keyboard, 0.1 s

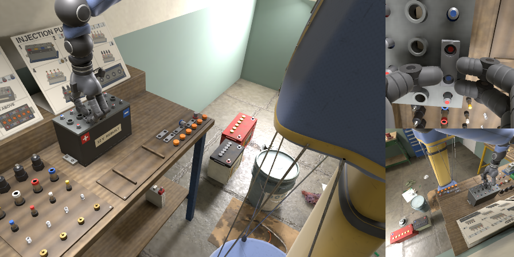R -309 568 768, -3 100 3, 85 4 -53, 14, tips 0 -20 159, 15 17 160, -15 17 160. Base. Camera 1565, 5 61 79, 100 -9 0

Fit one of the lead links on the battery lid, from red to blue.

> f2 x14
